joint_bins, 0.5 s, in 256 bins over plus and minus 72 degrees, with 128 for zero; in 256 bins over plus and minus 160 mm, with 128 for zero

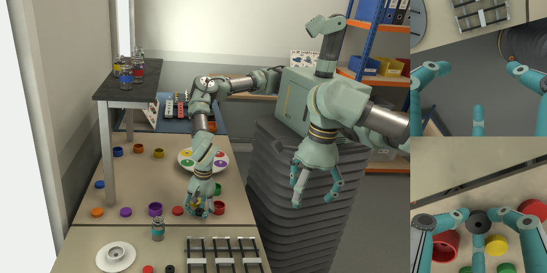R joints 90 -4 -116 77 -105 76 -57, 483 80 838, 0 0 -100, 43 -90 0, 29, tips 0 -22 146, 18 11 146, -21 12 146. L joints 140 75 -117 125 -112 125 -85, 333 381 1110, -1 0 -100, 0 -100 0, 85, tips 0 50 147, 44 -25 147, -44 -25 147. Torso joints 381. Base. Camera 797 849 1539, -34 -83 -44, -94 34 7

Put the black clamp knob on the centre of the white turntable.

141 145 126 156 129 126 96 25 128 128 128 128 127 128 128 128 128 128 128 128 128 128 128 128 153 128 128 128 128 128 128 128 128 128 128 128 128 128
